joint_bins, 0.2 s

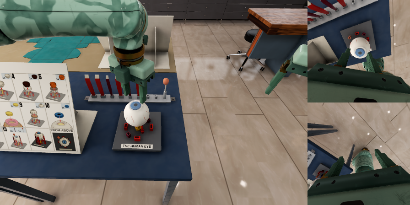R joints 143 65 -124 111 -108 108 -140, 454 -352 221, 1 -1 -100, -56 -83 0, 93. L joints 117 22 -99 98 137 -104 75, 487 68 185, -1 1 -100, -51 -86 0, 50. Torso joints 256. Base. Camera 179 2 490, 67 2 -74, 3 -100 0

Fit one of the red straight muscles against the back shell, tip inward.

128 128 128 129 128 128 128 216 128 120 125 92 134 124 128 115 128 128 128 128
